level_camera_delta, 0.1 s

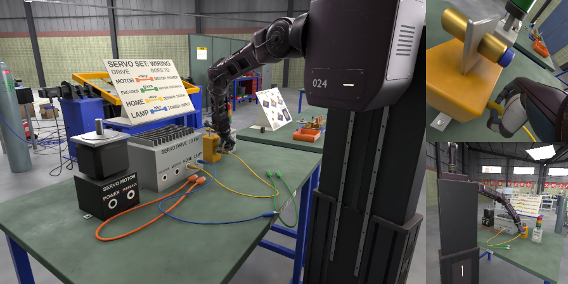R 45 424 1202, -21 98 -6, 63 18 76, 5, tips 15 25 91, 15 47 92, 6 38 53, -8 36 46, -19 35 42. Base. Camera 471, 0 29 96, 100 1 0

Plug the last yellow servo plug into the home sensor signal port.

R498500502500501500495t504522486i505480484m500500500r500500500l501499501 B500500500
